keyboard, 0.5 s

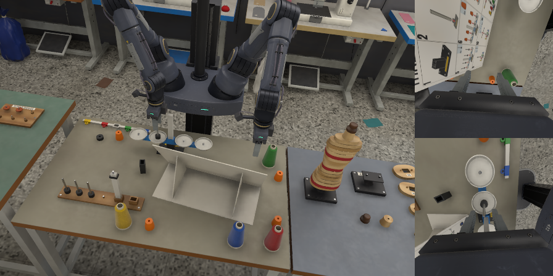R -160 947 1037, 0 100 0, 19 0 98, 38. L 241 862 842, 0 100 0, 15 0 99, 60. Base. Camera 1099, 4 70 71, 100 -6 0

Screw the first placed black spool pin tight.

R> a1 f31 k1 q7 l7
